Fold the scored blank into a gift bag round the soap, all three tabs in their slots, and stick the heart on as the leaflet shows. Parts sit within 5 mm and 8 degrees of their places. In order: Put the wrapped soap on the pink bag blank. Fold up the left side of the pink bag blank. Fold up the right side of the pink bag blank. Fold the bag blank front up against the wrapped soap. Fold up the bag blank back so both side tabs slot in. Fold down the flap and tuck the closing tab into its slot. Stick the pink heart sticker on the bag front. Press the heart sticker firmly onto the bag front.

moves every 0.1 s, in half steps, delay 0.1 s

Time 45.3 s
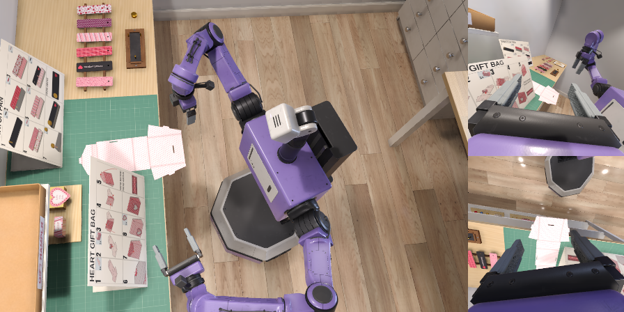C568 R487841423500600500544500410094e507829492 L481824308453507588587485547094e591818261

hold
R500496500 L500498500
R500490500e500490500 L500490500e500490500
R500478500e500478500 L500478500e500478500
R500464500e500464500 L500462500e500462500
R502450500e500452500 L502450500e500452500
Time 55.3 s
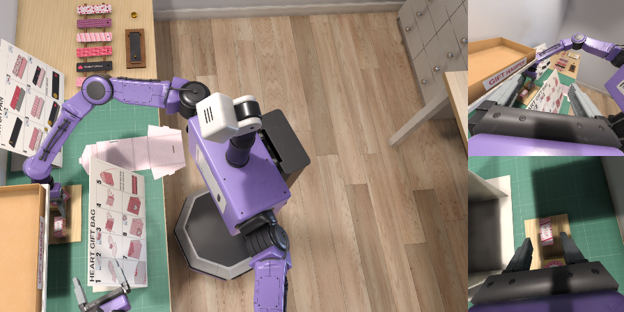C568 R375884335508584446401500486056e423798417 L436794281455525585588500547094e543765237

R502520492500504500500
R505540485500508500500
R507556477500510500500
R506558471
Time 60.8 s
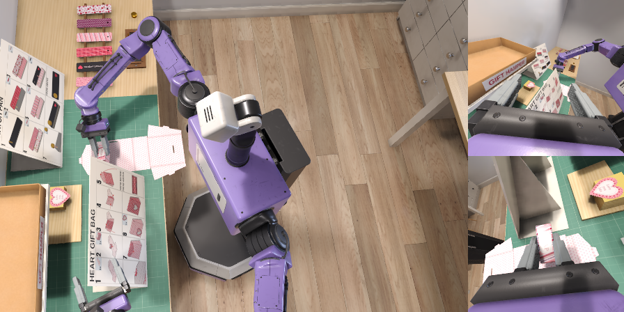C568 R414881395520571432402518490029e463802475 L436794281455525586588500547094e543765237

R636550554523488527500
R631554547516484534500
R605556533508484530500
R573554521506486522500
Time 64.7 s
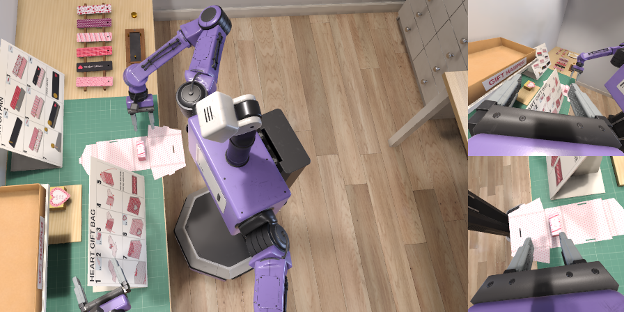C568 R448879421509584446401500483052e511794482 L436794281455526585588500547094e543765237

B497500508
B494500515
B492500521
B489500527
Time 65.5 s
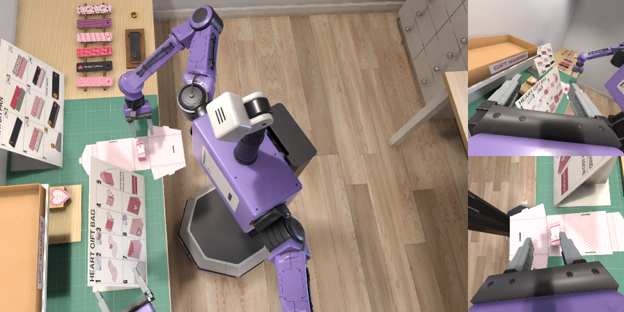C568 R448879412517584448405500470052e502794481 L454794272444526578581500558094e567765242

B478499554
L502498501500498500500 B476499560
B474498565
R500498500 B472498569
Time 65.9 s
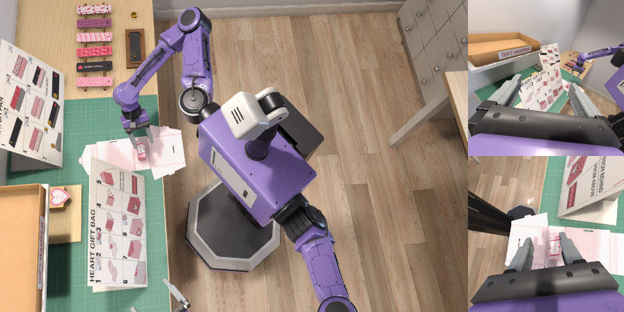C568 R449879403524584451410500457052e494794479 L475794265433525570572500569094e587765250

B470498573
B469498575
R500500500 L502498501 B468498580
B466497583
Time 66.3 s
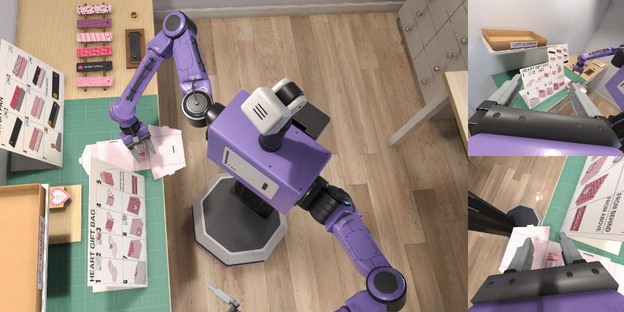C568 R453878390533584456420500439052e482794474 L506794260420525554556500583094e618765268

B465497586
B464497588
R501500501 B464497589
B463497591
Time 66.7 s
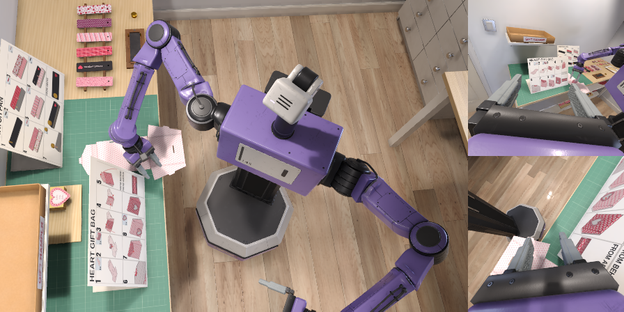C568 R461878377543584466437500422052e469794465 L544794263409525534535500594094e650765297

R500500500500498500500 L498500501 B462497593
B462496594
B462496595
B462496594
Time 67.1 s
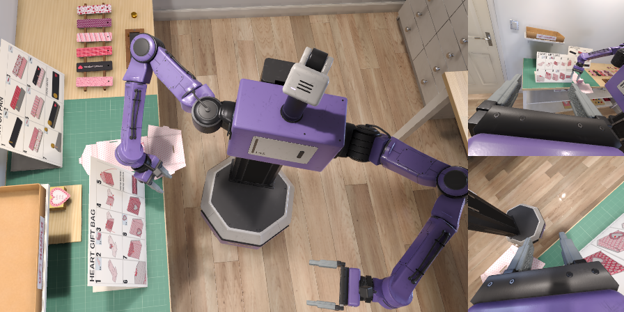C568 R473878364550584478460500408052e458794452 L582794276404525509509500600094e676765336

B462496591
B463496591
B463496590
B464497587
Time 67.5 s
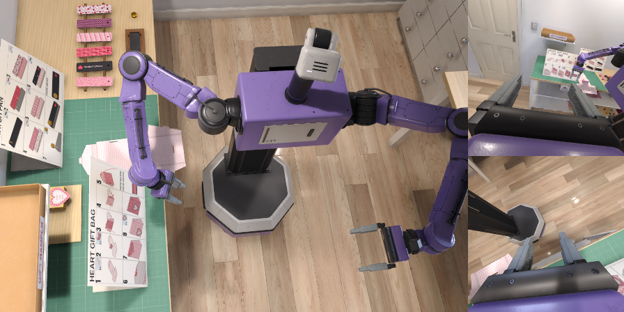C568 R489878355554584494488500401052e449794432 L619794302405525481480500598094e693765392

B465497585
B466497584
B467497583
R498500500 B468497578
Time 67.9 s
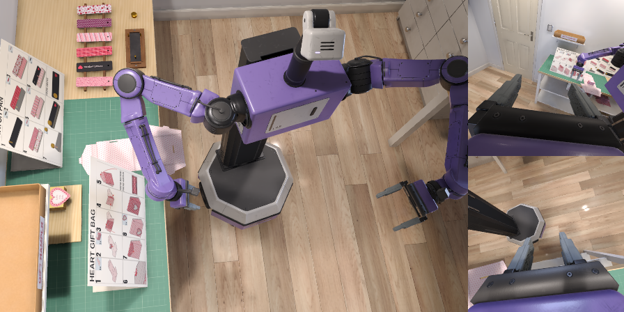C568 R504878351554584507512500401052e447794417 L643794330412525459458500591094e694765435

B470497574
B471497570
B473498565
L499500498 B475498560
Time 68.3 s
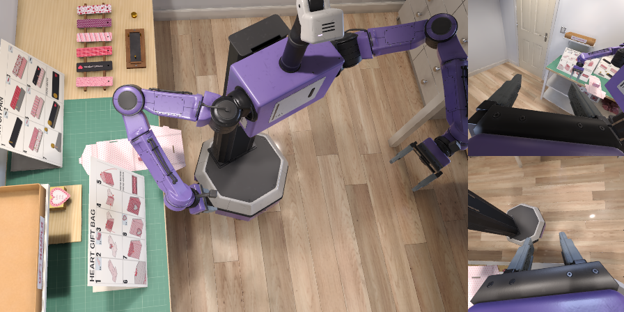C568 R516878350552584516530500404052e447794406 L656794355421525444442500582094e688765463

B477498556
R498502499500502500500 B479498553
B481498546
L498500499 B484498541
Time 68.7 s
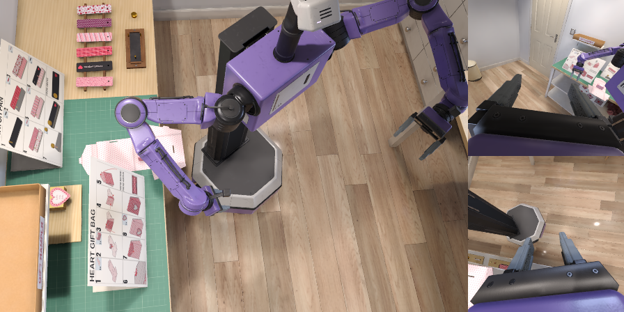C568 R525878352549584524544500410052e450794396 L663794378431525433430500572094e678765491

B486499535
R500500500 B488499530
B490499524
L499500497 B493499519
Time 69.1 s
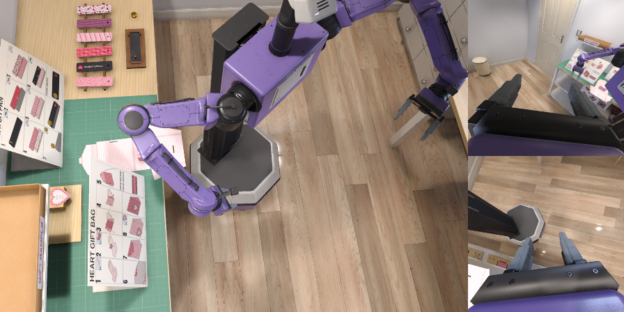C568 R531879353547584528551500414052e452794390 L666794392437525426424500565094e670765507

B496499513
R498500499
B499499502
B500499495
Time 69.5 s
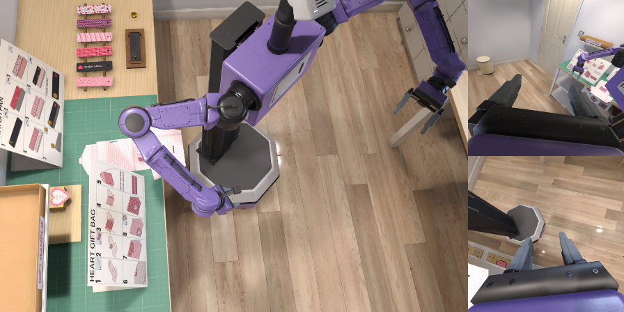C568 R533878354546584529554500416052e453794388 L666794396439525425422500563094e666765513

B500499488
B500499479
L499500497500502500500 B500499473
B500499465
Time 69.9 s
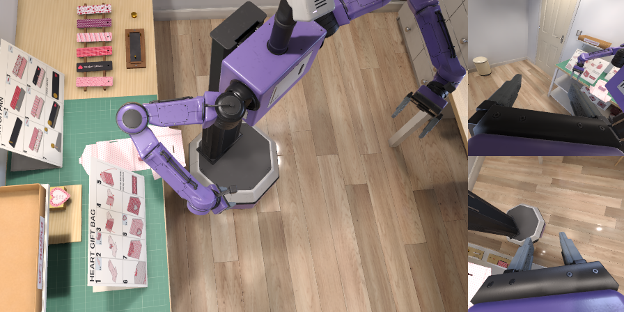C568 R528879355547584528550500414052e451793391 L664794392436525427425500566094e668765510

L498500496 B500499459
R498500499 B500499454
B500499447
B500499442
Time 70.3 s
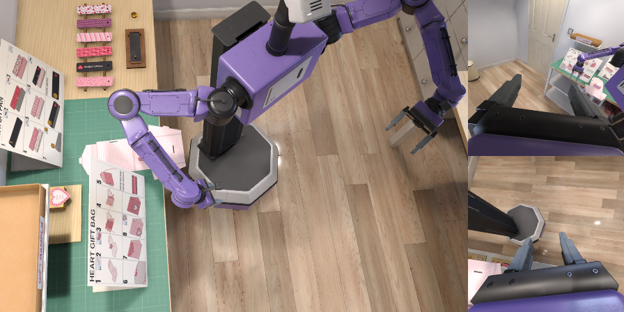C568 R514879358550584521538500408052e442793406 L654794376426525437435500576094e674765491

L498500499 B499499437
B499499432
R499500502 B499499427
B500499422
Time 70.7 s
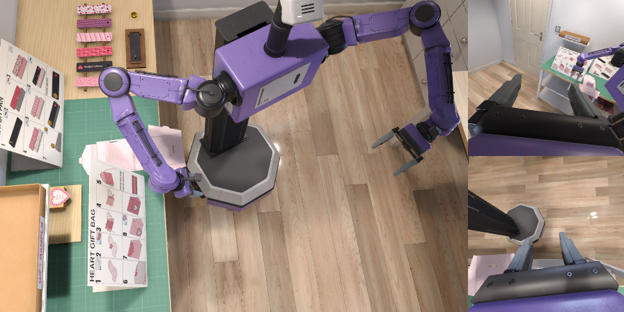C568 R499878366553584513523500403052e436793421 L639794361417525450448500585094e677765475

B499499419
B499499416
B499499414
B499499411
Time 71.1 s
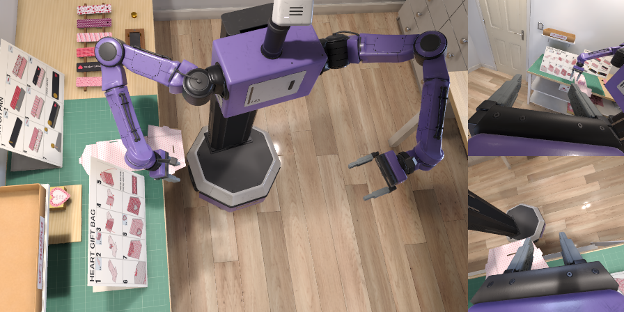C568 R479879380555584500501500400052e430793448 L615794344408525469468500595094e677765446

L498500500 B499498409
B498498407
B499498406
R498500500 B498498407
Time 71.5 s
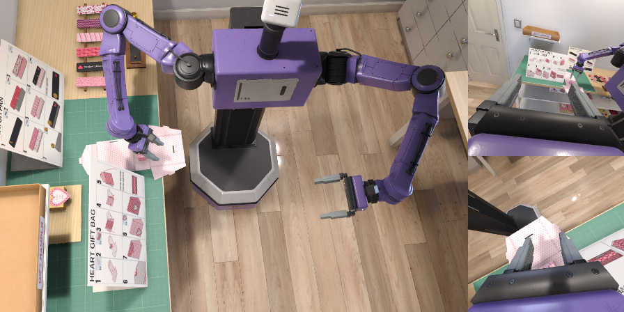C568 R460879403553584485473500404052e433793485 L580794330403525496496500600094e667765408

B499498406
B499498407
B499498407
B499498410
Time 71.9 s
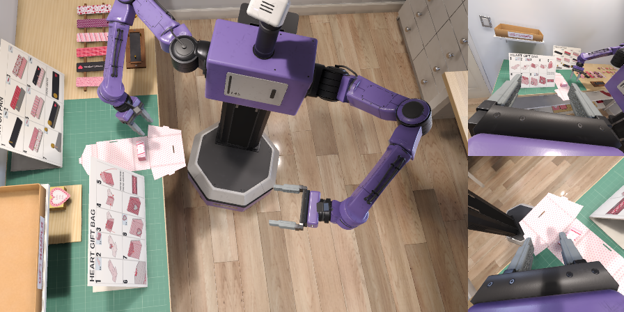C568 R448879428547584472449500414052e443793515 L545794327406525521522500598094e650765379

B499498412
B499498414
B499498418
B499498421
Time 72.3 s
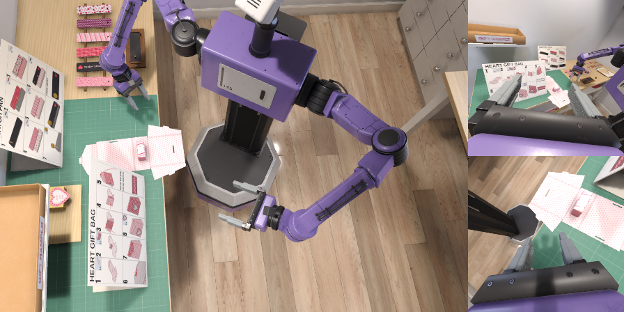C568 R444879450540584463432500427052e455793533 L518794331412525540542500591094e634765363

B499498425
R501500499 B499498430
B500497434
B500497440
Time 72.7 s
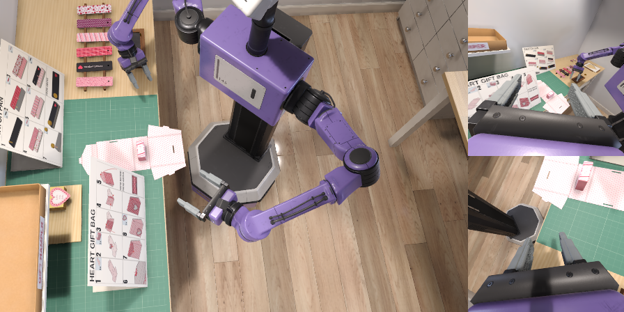C568 R444879472532584455419500442052e473793552 L493794341422525558559500580094e612765348

L501500498 B499497446
B499497452
B499497456
B500497462
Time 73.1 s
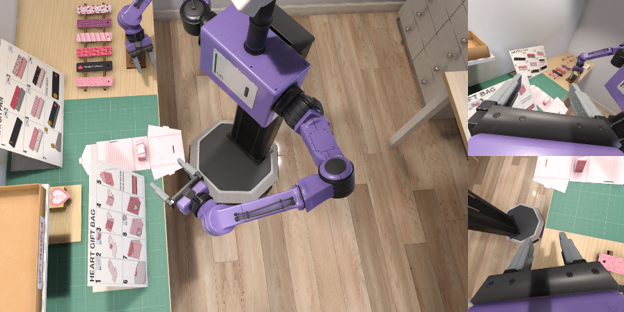C568 R447879488525584451411500455052e488793562 L476794350432525568571500571094e594765340

L501500498 B499497470
R499500497 B499497476
B498497484
L505500498 B499497489
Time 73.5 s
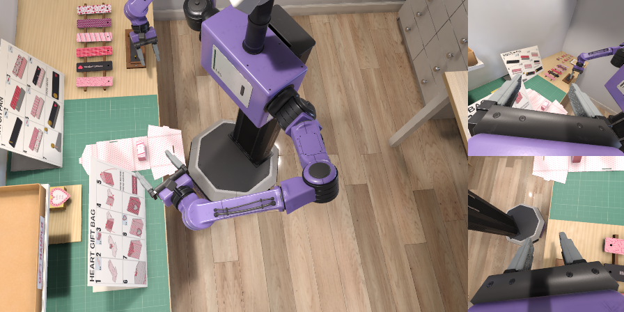C568 R450879496521584449407500462052e498793568 L466794357438526574577500564094e581765336

hold
hold
hold
hold
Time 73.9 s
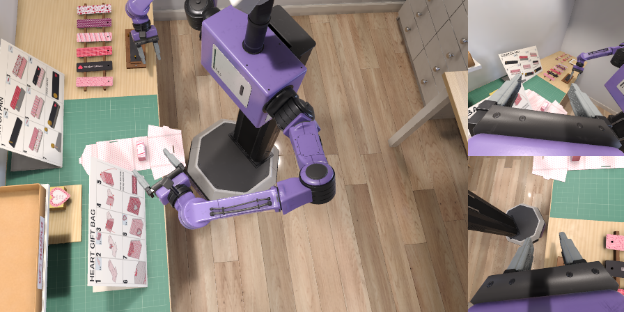C568 R450879497520584449407500463052e499793569 L466794357438526574577500564094e580765335

L500498500
hold
hold
hold
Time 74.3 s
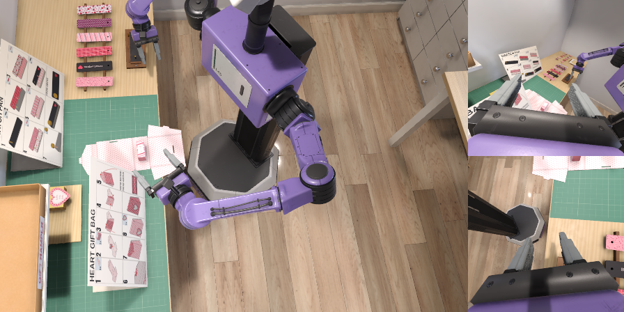C568 R450879497520584449407500463052e499793568 L466794357438525574577500564094e580765335

hold
hold
B500500500
hold
hold
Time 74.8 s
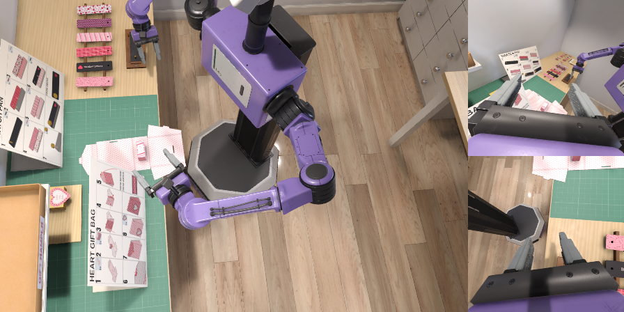C568 R450879497520584449407500463052e499793568 L466794357438525575577500564094e580765335

hold
hold
R482492460491500490460 L512544503500500500460
R466486418482500481460 L518588503500500500460
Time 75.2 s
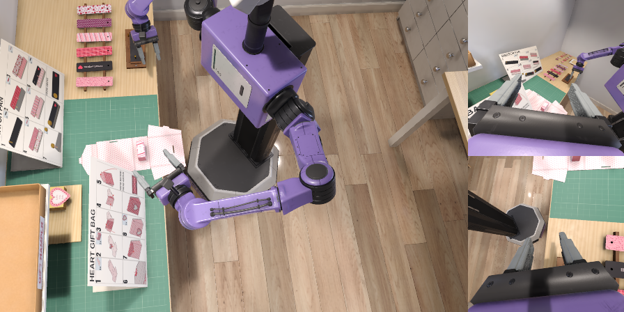C568 R450878496521583449407500463051e498794568 L466795357438525574577500564086e580765335

R456484374474504474460 L524632504500500500460
R461486353472510473480 L525646502500502500460
R477494345473520477500 L530652502500502500460
R493500345472528484500 L534650506500502500479
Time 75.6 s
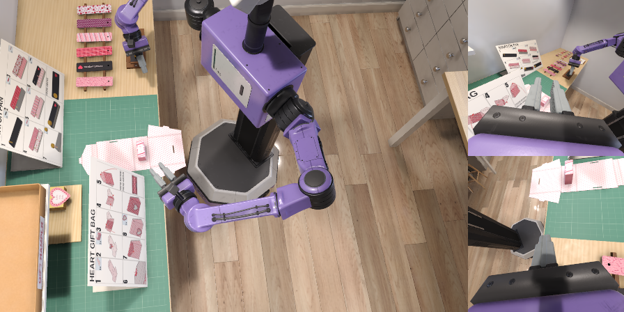C568 R444877476529572437406508466000e478799566 L470815358439525575577500563012e581772332

R508506349473536491500 L536650507
R514510356473542497500 L534650506
R515514369475546502500 L533652505
R514514386477546508500 L529646504498502499500
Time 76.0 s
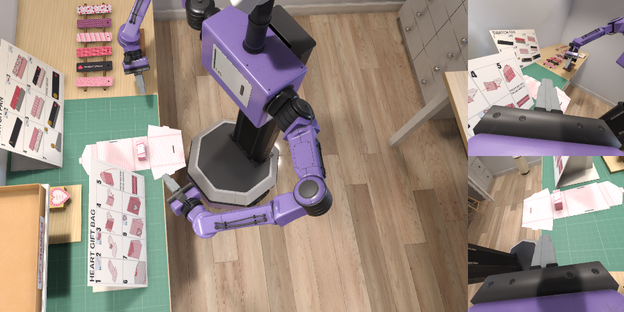C568 R445878456521563425402509480000e468801562 L474835359439525575578500563000e580779330

R511512418482540507500 L524622504
R509506447486532507500 L520590504
R505502467491524507500 L515564504
R503502477491520505500e463486475 L514552504e494516499
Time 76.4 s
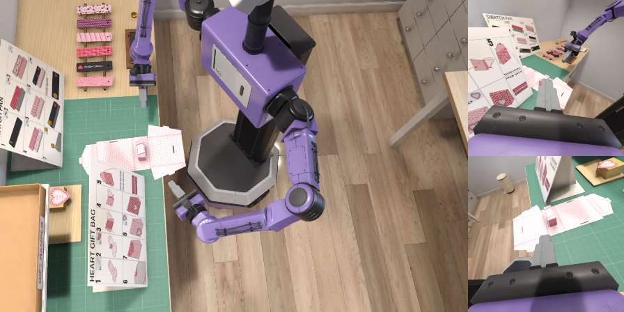C568 R446880443503556417400505500000e459802557 L478854359440525576578501562000e577787328

R506502476492516503500e462488473 L510548502e492528499
R505502474492516503500 L510550502501500498500
R506506466494524504500 L513570501
R503514458493534506500 L521600502
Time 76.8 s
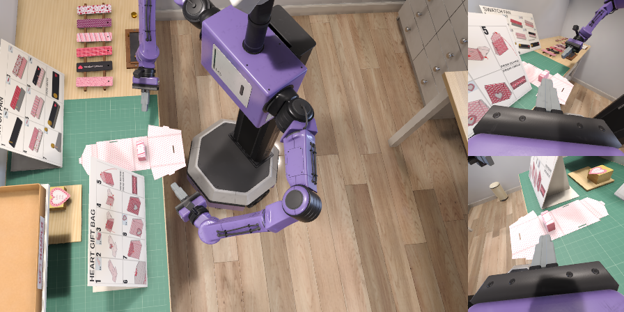C568 R447880439495553415400503508000e454800554 L480861360440526576578500562000e575791327

R508530445500544504500 L526628505
R514548432508546501500e436590420 L531644504500502500500
R527566418519542495500e430608389 L531648504
R541582409531534489500 L531652504
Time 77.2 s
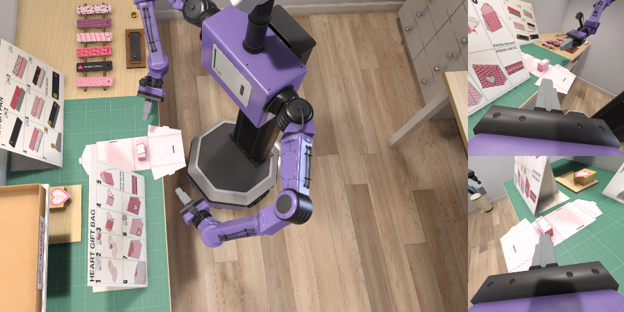C568 R448884431476552418404502529000e447808546 L483880360440525576579500562000e571800327

R551588411536522487500 L530650506
R554590419538514488500 L529646508
R544578443530508491500 L515620520498500499500
R528564466 L498584534
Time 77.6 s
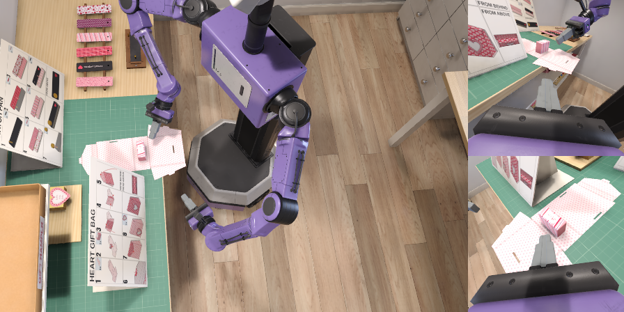C568 R455897417470566432409501542000e437824525 L488902361441525577579500561000e564816330

R513548486 L479546550
R503538497503500499500 L466524559
R502528501 L460514563
L457510564
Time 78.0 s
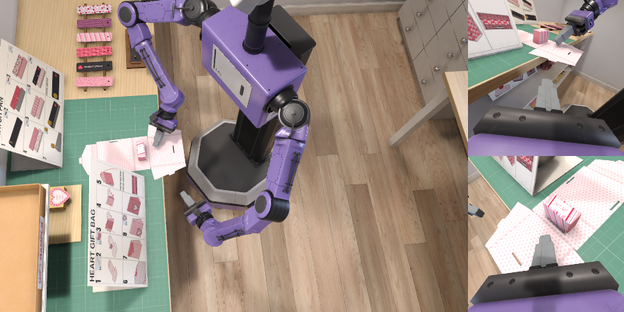C568 R457906414470571436410500543000e436831515 L484911369441526576579500561000e558824334

L458508563
L458508563
L466506549
L478504530
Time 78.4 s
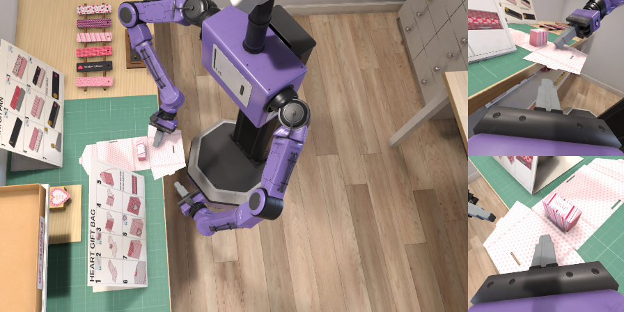C568 R457906414469570436410500543000e436831515 L479912378441526576579500561000e555826336

L490502513
hold
hold
hold
R502508501 L492502523
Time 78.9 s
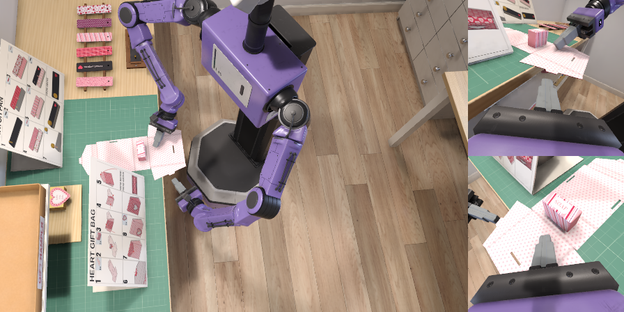C568 R457906414469570436410500543000e436831515 L477913381441526576579500561000e553827337

R502510501 L487502545
L485492555498500499500
L487476545495500496500
L489460530491500492500
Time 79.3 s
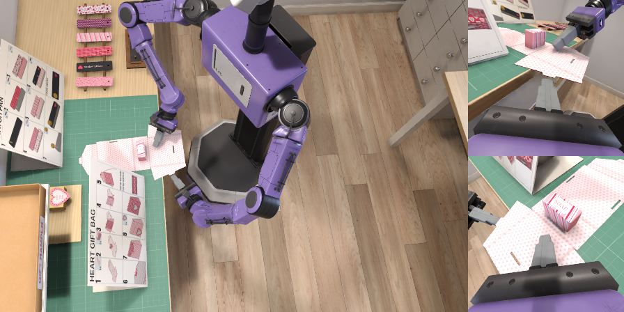C568 R457906414469570436410500543000e436831515 L475912386441526576579500561000e552826337

L491450522485500489500
L490450524482500486500
L489452530477500482500
L490460539474500480500
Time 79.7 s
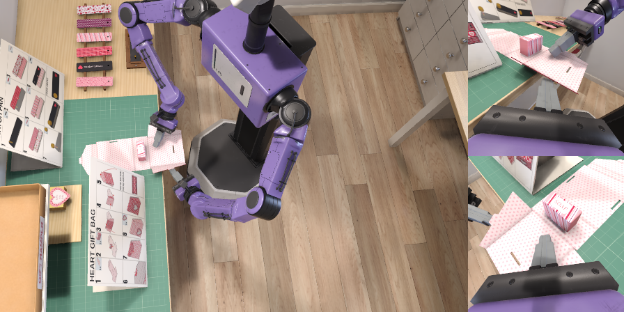C568 R457906414469570436410500543000e436831515 L474906390442535574579500562000e551817333

L491470546473502477500
L488482549471502477500
L481492549471502477500
L477504543469500476500
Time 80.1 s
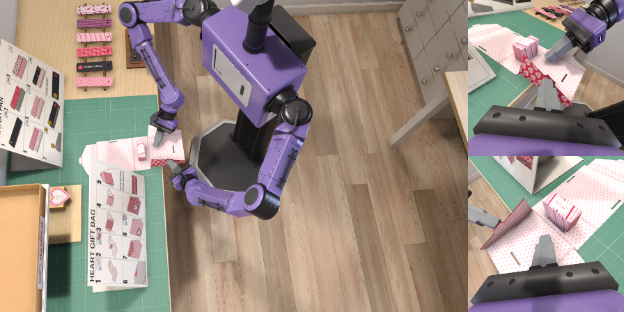C568 R457906414469570435410500543000e436831515 L472901397448552568579500561000e546806334

L475512537467500475500
L478522530472500479500
L479526524480500485500
L485522515
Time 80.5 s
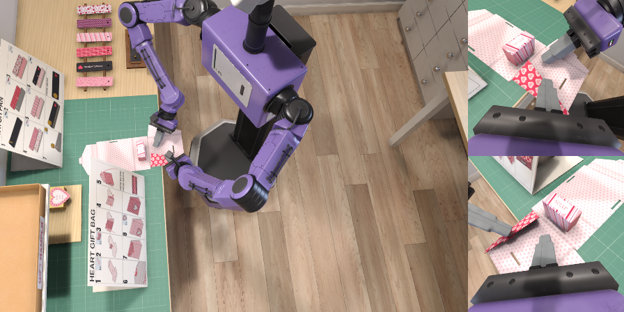C568 R457906414469570435410500543000e436831515 L469902402455567559579500561000e537801338

hold
R500510500
hold
hold
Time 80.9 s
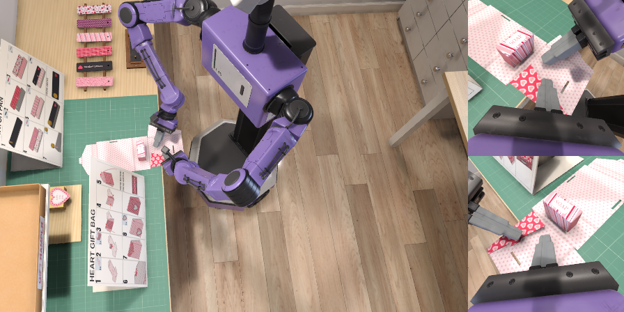C568 R457906414470570435409500542000e436831515 L467905404457571556579500561000e532800341

hold
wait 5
L499498497
L506486487505500504500
L512474472508500506500
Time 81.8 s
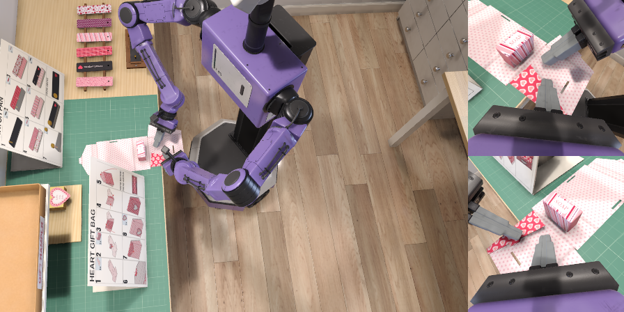C568 R457906414470570435409500543000e436831515 L467904404457571556579500561000e532801341

L517472455511500509500
L519476445512500507500
L520488439510500507500
L520494437508500506500
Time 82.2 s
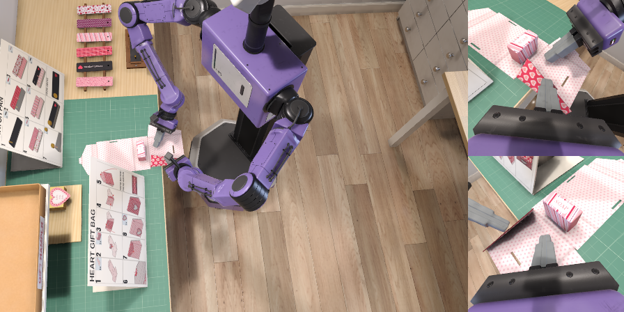C568 R457906414470570435409500542000e436831515 L470901398454566560579500561000e538799337

L519498434507500505500
L519500436507500505500
L513502454
L507502473
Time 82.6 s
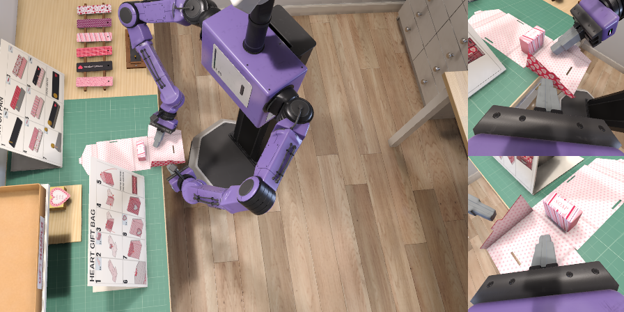C568 R457906414470570435409500542000e436831515 L473900389452562562579500561000e543798334

hold
hold
hold
hold
hold
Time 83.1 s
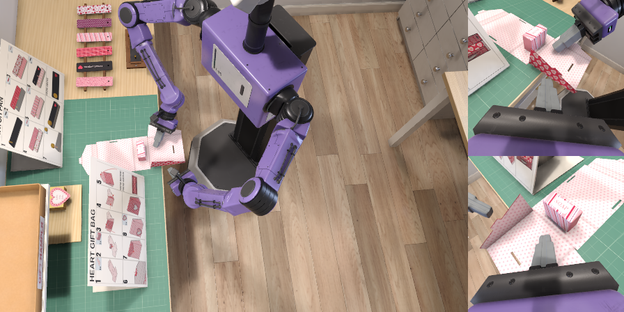C568 R457906414470570436409500543000e436831515 L474900386452561562579500561000e545798334

hold
L496502498
hold
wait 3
R500482500 L523502497489496511524
